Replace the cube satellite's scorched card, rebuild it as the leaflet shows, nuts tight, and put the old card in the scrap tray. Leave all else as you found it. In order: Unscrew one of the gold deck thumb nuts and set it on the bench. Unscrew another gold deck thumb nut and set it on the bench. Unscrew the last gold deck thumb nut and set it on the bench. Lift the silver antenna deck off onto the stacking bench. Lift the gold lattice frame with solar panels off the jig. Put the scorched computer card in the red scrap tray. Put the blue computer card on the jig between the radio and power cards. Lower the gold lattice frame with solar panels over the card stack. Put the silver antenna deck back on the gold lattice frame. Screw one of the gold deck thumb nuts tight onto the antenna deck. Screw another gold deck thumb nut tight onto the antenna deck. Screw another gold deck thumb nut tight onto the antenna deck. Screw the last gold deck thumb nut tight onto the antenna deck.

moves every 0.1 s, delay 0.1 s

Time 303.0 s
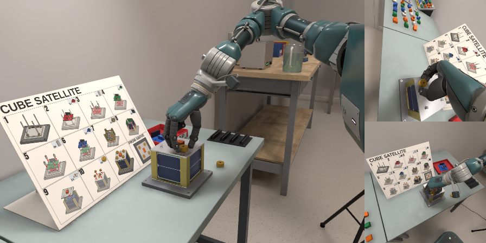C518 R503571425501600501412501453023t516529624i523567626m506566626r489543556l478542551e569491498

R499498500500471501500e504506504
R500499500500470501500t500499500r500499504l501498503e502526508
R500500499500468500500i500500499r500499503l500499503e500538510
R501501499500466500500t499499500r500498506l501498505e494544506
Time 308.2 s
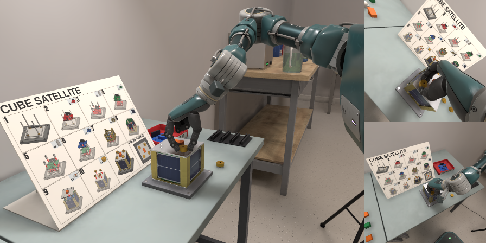C518 R502571425500600500401500514018t515530624i523563624m506563625r490543556l478542551e559498494

R501499501500458500500t500499500i500502500m501502500e529494515
R501498499500457500500i500501500m500502500
R501497498500460500500
R500498498500465501500e509491502
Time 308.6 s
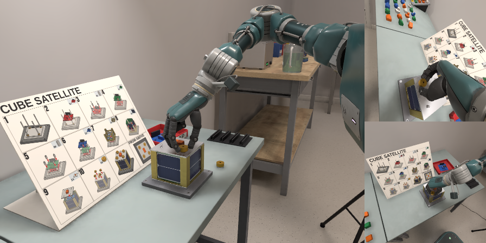C518 R502571425501600501408501460022t515529624i524567625m507566625r490543556l478542551e569496499

R499498499499468501500
R499498499499469501500e502513504
R500499499500467500500t500499500e500531507
R501500499500465500500r500500501l500500501e496542506
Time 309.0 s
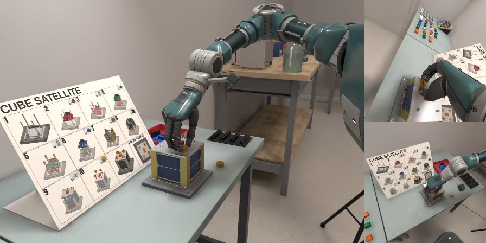C518 R502571425500600500435500424023t515529624i524566625m507567625r490543556l478542551e571495500

R501500499500462500500r500499502e491544502
R500500499500454500500e480540494
R501500498500446500500l500499501
R500500498500442500500i500499500
